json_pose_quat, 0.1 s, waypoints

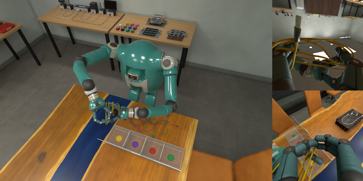R 662 36 1175, 49 61 -62, 78 -63 0, 0, tips 0 -7 130, 12 1 131, -12 2 131. L 577 -20 1131, 38 -92 7, 93 38 0, 99, tips 0 58 146, 12 -57 146, -12 -57 146. Base. Camera 1052 420 2017, -60 -28 -75, -38 93 -4
{"right": {"position": [0.662, 0.036, 1.175], "rotation": [0.189, -0.811, -0.387, -0.395], "gripper": 0.000, "thumb": [0.000, -0.007, 0.130], "index": [0.012, 0.001, 0.131], "middle": [-0.012, 0.002, 0.131]}, "left": {"position": [0.577, -0.020, 1.131], "rotation": [0.608, 0.380, 0.566, -0.407], "gripper": 0.099, "thumb": [0.000, 0.058, 0.146], "index": [0.012, -0.057, 0.146], "middle": [-0.012, -0.057, 0.146]}, "base": [0.000, 0.000, 0.000]}

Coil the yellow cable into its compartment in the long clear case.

{"right": {"position": [0.663, 0.037, 1.175], "rotation": [0.191, -0.809, -0.384, -0.401], "gripper": 0.001, "thumb": [0.000, 0.002, 0.124], "index": [0.012, -0.005, 0.127], "middle": [-0.012, -0.005, 0.127]}, "left": {"position": [0.577, -0.019, 1.132], "rotation": [0.606, 0.377, 0.567, -0.411], "gripper": 0.100, "thumb": [0.000, 0.058, 0.145], "index": [0.012, -0.057, 0.147], "middle": [-0.012, -0.062, 0.145]}, "base": [0.000, -0.012, 0.000]}
